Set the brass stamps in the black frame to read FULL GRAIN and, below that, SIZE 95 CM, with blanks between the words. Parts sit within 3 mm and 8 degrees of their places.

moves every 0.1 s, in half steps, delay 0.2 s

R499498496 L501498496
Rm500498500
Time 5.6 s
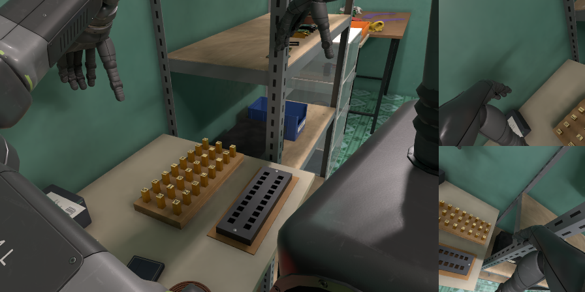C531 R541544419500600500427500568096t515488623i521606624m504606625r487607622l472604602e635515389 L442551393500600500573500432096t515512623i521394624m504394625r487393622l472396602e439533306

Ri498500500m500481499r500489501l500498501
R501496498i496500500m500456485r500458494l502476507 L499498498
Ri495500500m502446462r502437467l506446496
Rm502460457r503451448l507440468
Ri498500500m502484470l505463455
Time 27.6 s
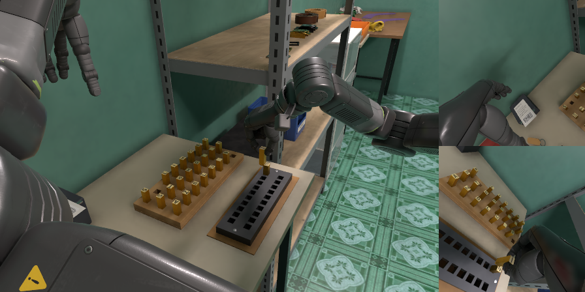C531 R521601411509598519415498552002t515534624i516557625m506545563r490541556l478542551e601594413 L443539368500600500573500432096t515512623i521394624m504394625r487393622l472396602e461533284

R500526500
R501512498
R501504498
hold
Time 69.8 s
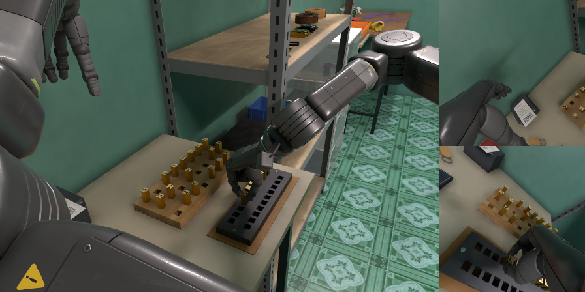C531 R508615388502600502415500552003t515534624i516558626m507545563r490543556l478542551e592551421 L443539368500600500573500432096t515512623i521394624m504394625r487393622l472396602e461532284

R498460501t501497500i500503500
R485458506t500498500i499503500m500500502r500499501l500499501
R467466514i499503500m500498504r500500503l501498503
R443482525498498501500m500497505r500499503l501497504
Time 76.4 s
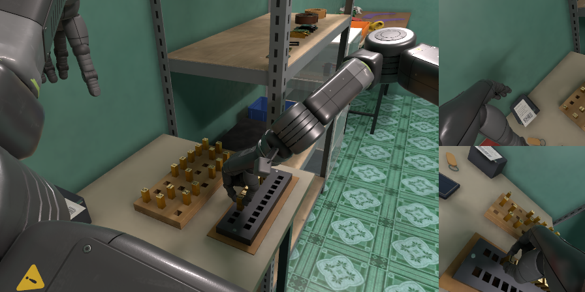C531 R506614384499600502415498552002t515535624i516558625m507545563r490543556l478542551e587550419 L443539368500600500573500432096t515512623i521394624m504394625r487393622l472396602e461532284

R502494499t500499500
R502490499t500498500i500502500
R502476499t500498500i500502500
R501460502501502502500t500497500i500503500
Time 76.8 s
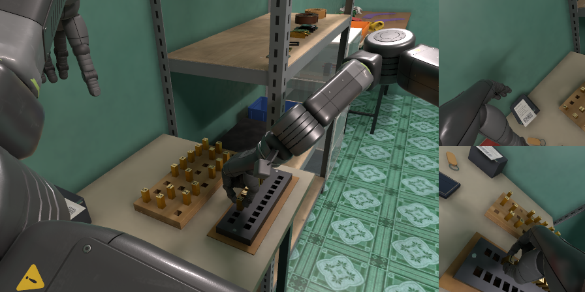C531 R506615383499600502415498552004t515533624i516560626m507545563r490543556l478542551e587550419 L443539368500600500573500432096t515512623i521394624m504394625r487393622l472396602e461532284

R498458515501512502500m500500502r500499502l500499501
R496468535500526500500t500498500i499502500m500499506r501496503l501498505
R490482559499546498500m500499504r500499505l500499503e486486494
R485490582499562498500m500498505r500499504l501499505e477492492
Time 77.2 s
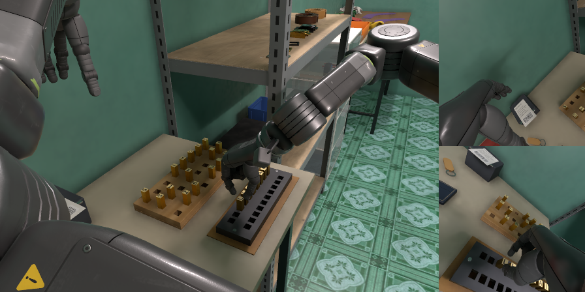C531 R505610384498600502415497553008t515531624i516562626m507545563r490543556l478542551e588547419 L443539368500600500573500432096t515512623i521394624m504394625r487393622l472396602e461532284

R481494599500574500500m500499504r500501505l501499504e470498490
R480498608500580500500m500499504e463506488
R480496610500582500500r500500503l500499502e456508484
R481498612500586500500m499500502e450508479
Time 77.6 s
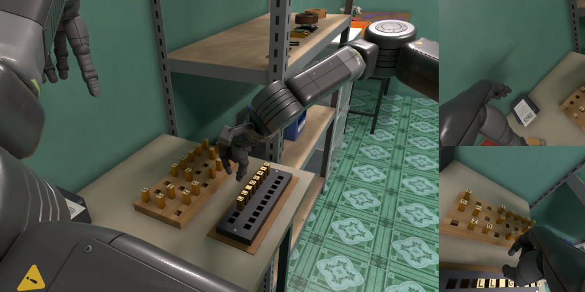C531 R502607400500600502444499583009t515530624i515564626m507543570r490541562l478540557e585546418 L442539368500600500573500432096t515512623i521394624m504394625r487393622l472396602e461532284

R480498610501584502500r500500502l500500501
R482498608501582502500m500501502r500500501
R483498599500574500500
R486498588500566500500m500501501
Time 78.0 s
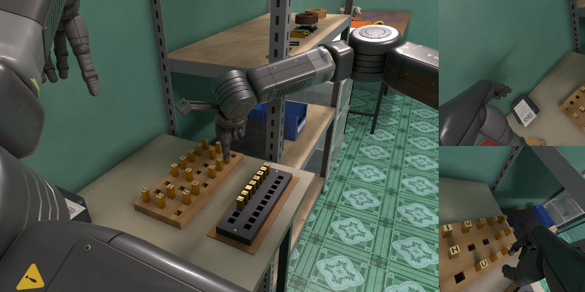C531 R498606423501600500500500600009t515530624i515564626m506543573r490541565l478539559e575547414 L443538368500600500573500432096t515512623i521394624m504394625r487393622l472396602e461532284

R490504564502548501500
R494508542502532501500
R498508521502516501500
hold
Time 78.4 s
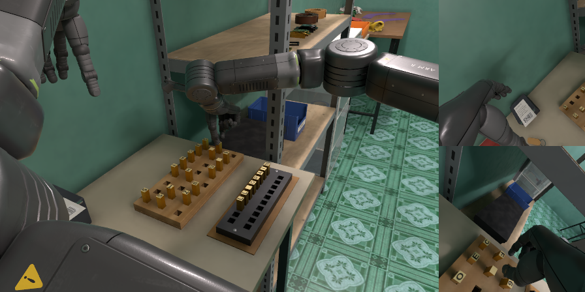C531 R495607441501600499544500590009t515530624i515564626m506544574r490541566l478539559e562551406 L442539368500600500573500432096t515512623i521394624m504394625r487393622l472396602e461532284

hold
hold
hold
R502514499
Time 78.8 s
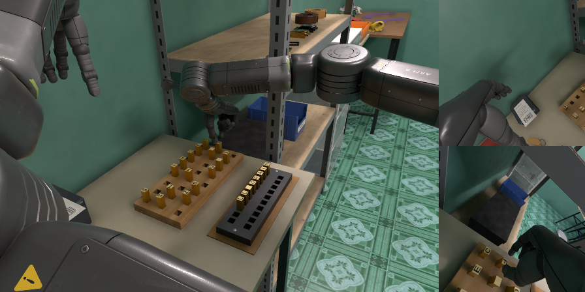C531 R494608443500600500551500586009t515530624i515564626m506544574r490541566l478539559e559553404 L443539368500600500573500432096t515512623i521394624m504394625r487393622l472396602e461532284

R502528499t500503500i500497500
R501530498t500505500i500494500
R502520499t500505500
R504510499t500505500i501494500
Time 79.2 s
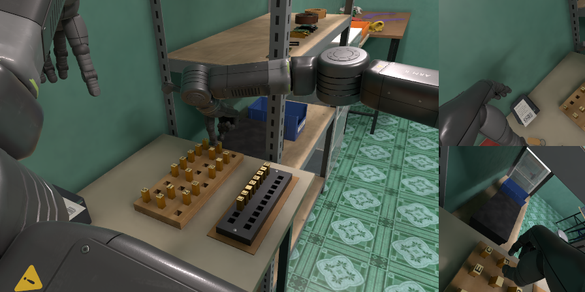C531 R494611443500600500551500586008t515530624i515564626m506544574r490541566l478539559e559555404 L442539368500600500573500432096t515512623i521394624m504394625r487393622l472396602e461532284

R504504499t500501499i500498499
R503502497t500505498i501494498m500500499l501500499
R501500498t501510497i502490496m500500497r500500497l501500497
R502490499t501512496i502489496
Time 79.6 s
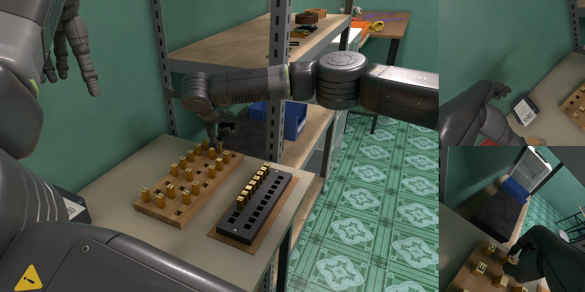C531 R494614443500600500550500586003t515534625i516559626m506544574r490541566l478539559e559556404 L443539368500600500573500432096t515512623i521394624m504394625r487393622l472396602e461532284

R502476499t501511497m500500497r500500497l501500497
R502456499m500500497r500500497l501501498e498474499
R503442497500498500500m500500497l501501498e500466500
R505438488500488500500m500500497r500500497l500500498e513464509
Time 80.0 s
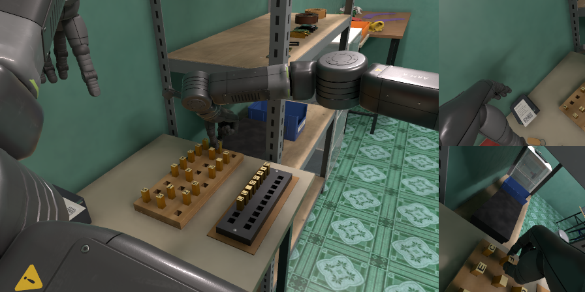C531 R494613443500600500550500586001t515535624i516558625m506544571r490541563l479539556e559556404 L442539368500600500573500432096t515512623i521394624m504394625r487393622l472396602e461532284

R504446478500472500500e529468521
R506462463500452500500m500500497r500501497l500500498e550470533
R506478450500436500500e559476539
R507488439500424500500m500500497r500501498l500501498
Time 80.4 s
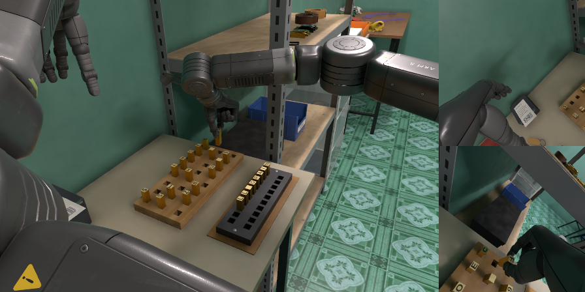C531 R494602441500600501543499590001t515535624i516558625m506544568r490541559l479539554e562548406 L442538368500600500573500432096t515512623i521394624m504394625r487393622l472396602e461532284

R508494435500418500500
R507496433500414500500m500501498r499501499l500501499
R507496431498412501500e564496527
R507498431498414499500e561498522
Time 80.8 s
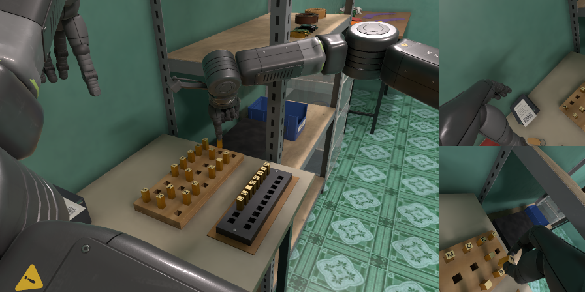C531 R495599432500600501502499600001t515535624i516558625m506544565r490542557l479540552e576545414 L443539368500600500573500432096t515512623i521394624m504394625r487393622l472396602e461532284

R507498433500414500500e558500518
R507498431500414500500
R507498433500414500500
R505498434498414501500
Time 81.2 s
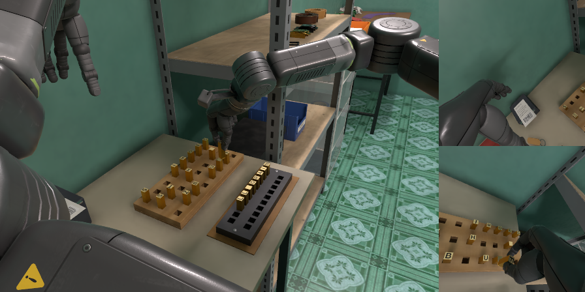C531 R496599419500600501444500583002t515535624i516558625m506545563r490542557l478541551e588544419 L443538368500600500573500432096t515512623i521394624m504394625r487393622l472396602e461532284

R505498434498414501500
R507498431498412501500e520510504
R507498433498412501500e507510502
R505498434498414501500e496516501
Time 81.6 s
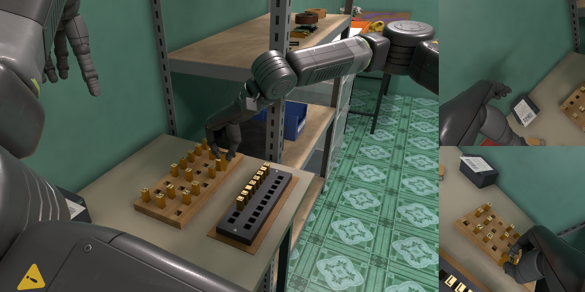C531 R498599404500600501404499530002t515535624i516558625m506545563r490542557l478541551e596547421 L443539368500600500573500432096t515512623i521394624m504394625r487393622l472396602e461532284

R505500434500412500500
R505498434500414500500
R507498433498414501500
R507498438498420501500
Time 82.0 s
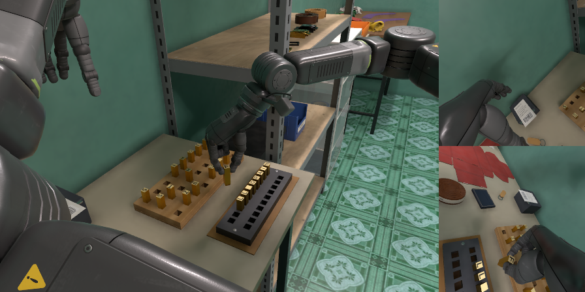C531 R499599390499600500405499469002t515535624i516558625m506545563r490542557l478541551e596550421 L443539368500600500573500432096t515512623i521394624m504394625r487393622l472396602e461532284

R505498446499430502500
R503506462501450502500e461514489
R503516474500466500500
R502528487500482500500
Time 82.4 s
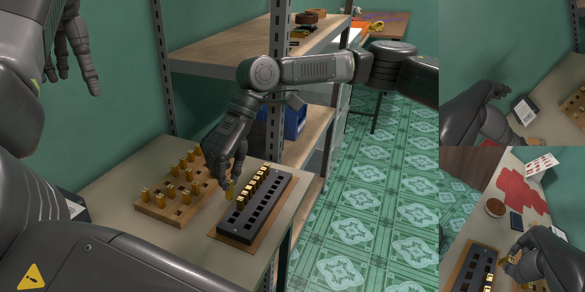C531 R500599378499600499435498424002t515535624i516558625m506545563r490542557l478541551e588556420 L443539368500600500573500432096t515512623i521394624m504394625r487393622l472396602e461532284

R502536493
R502534499
R502526501t502511497m500500499r500501499l500501500
hold
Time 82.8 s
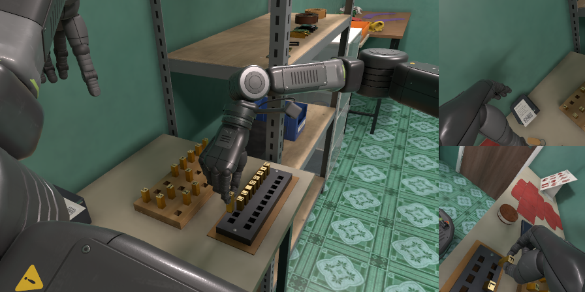C531 R500605374499600498448498415002t515535624i516558625m506545563r490542557l478541551e585559418 L443539368500600500573500432096t515512623i521394624m504394625r487393622l472396602e461532284

R502502499
hold
hold
R501504498504498499500
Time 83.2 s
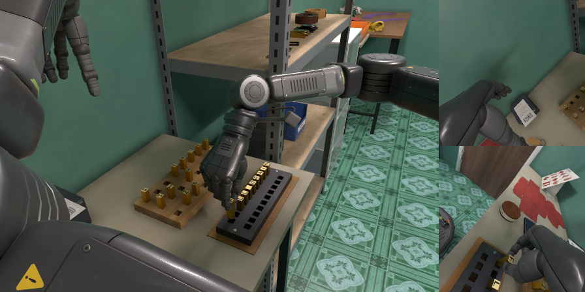C531 R500608375499600498448498415002t516535624i516558625m506545563r490543556l478542551e585561418 L443539368500600500573500432096t515512623i521394624m504394625r487393622l472396602e461532284

R503508497504496499500
R503514497
R502516499
R502512499
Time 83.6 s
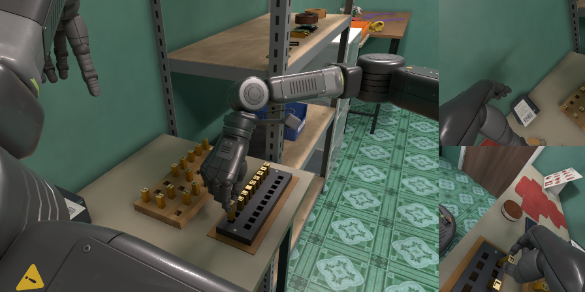C531 R500610374499600500449500414002t516535624i516558625m506545562r490543556l478542551e584561418 L442539368500600500573500432096t515512623i521394624m504394625r487393622l472396602e461532284

hold
hold
R501496498502500499500
hold
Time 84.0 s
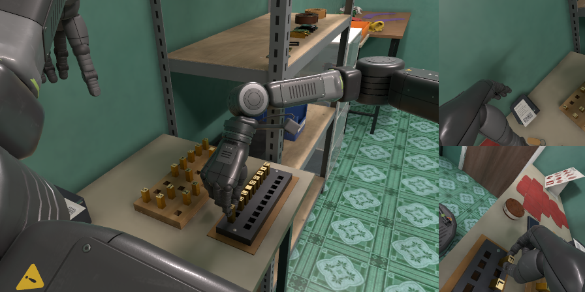C531 R500612374499600500449500414002t516535624i516558625m506545562r490543556l478542551e584563418 L443539368500600500573500432096t515512623i521394624m504394625r487393622l472396602e461532284

hold
R502506499
R502514499
R502514499
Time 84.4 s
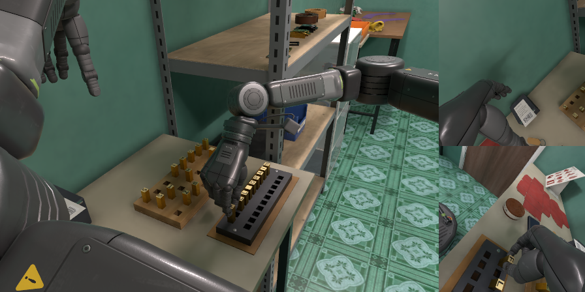C531 R500612374500600501449500414002t516535624i516558625m506545562r490543556l478542551e584562418 L443539368500600500573500432096t515512623i521394624m504394625r487393622l472396602e461532284

R500508500t501508497i501492497
Rt500503499i500497499
R501496498t500499500i500501500
Rt500499500i500501500
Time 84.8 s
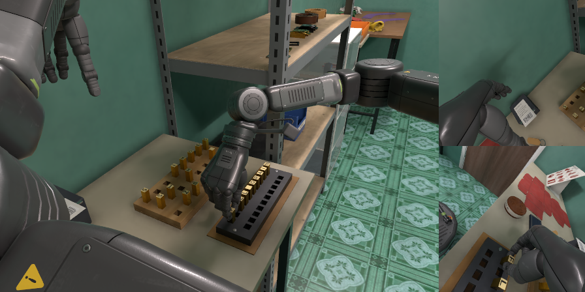C531 R500615375500600501449500414002t516535624i516558625m506545562r490543556l478542551e584564418 L443539368500600500573500432096t515512623i521394624m504394625r487393622l472396602e461532284

R501490498t500498500i500502500
R502476499t500498500i500502500e501484502
R502460501500502500500t500497500i499503500e501474502
R499458511500512500500i500503500
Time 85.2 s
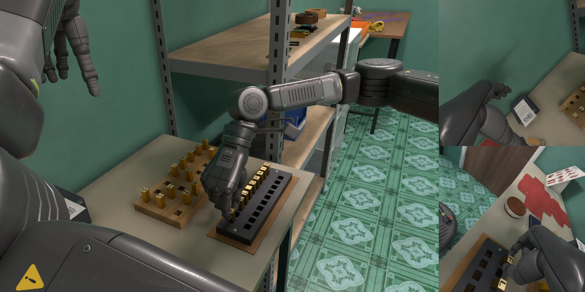C531 R500614374500600501449500414005t515533624i516560625m506545562r490543556l478542551e584564418 L443539368500600500573500432096t515512623i521394624m504394625r487393622l472396602e461532284

R496468522500526500500i500502500m500500502r500499502l500500502
R491482540500546500500i500501500m500499507r500498506l501498505
R487492554500562500500m500499505r500499504l500499503
R484498565500576500500m500499507r500497504l501498505e534474511
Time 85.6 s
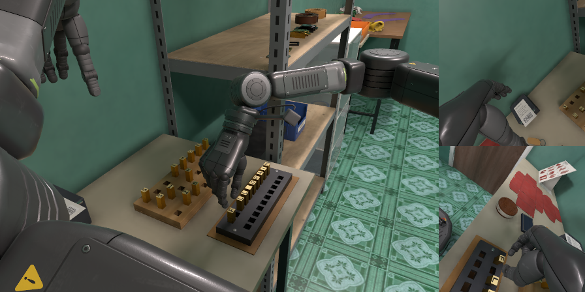C531 R499607377500600501439500421009t515530624i516563625m506545564r490542557l478542552e586559419 L443539368500600500573500432096t515512623i521394624m504394625r487393622l472396602e461532284

R483498570501582502500m500500505r500498504e529468508
R484496572501584502500m500500505
R482496572500586500500l500500502
R482498572500586500500r500501502
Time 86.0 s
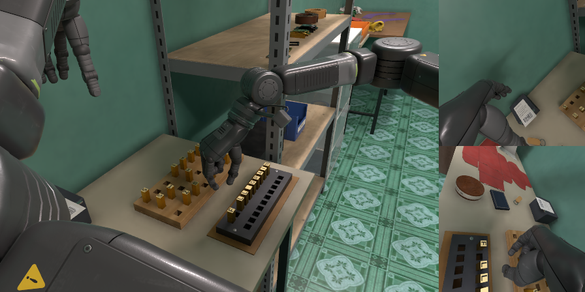C531 R496607391500600501407500462009t515530624i516564625m507544572r490539564l479539558e592554421 L443539368500600500573500432096t515512623i521394624m504394625r487393622l472396602e461532284

R481498570500584500500
R484498565500578500500e479484494
R485498556500568500500
R489502541500550500500
